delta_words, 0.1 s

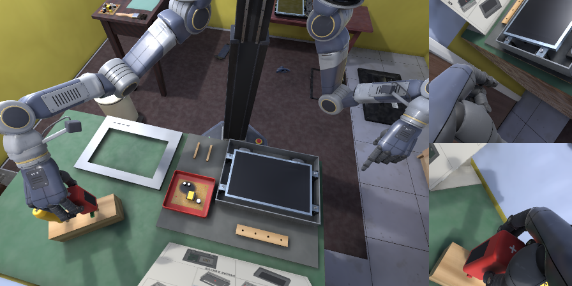R -352 546 159, 0 100 0, 34 0 -94, 41, tips 15 18 124, 23 74 126, 6 74 125, -10 40 66, -21 39 59. L 503 601 320, 0 100 0, 62 0 78, 72, tips 15 13 123, 15 -105 124, 6 -44 75, -10 -40 66, -21 -39 60. Base. Camera 1576, 1 86 52, 100 -1 0

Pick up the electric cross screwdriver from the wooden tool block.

R right 0 close 17t500511498i500494499m500494499r500500499l499500500 L right 0t500500500i500499500m499500500r500500499l501500500 B500500500
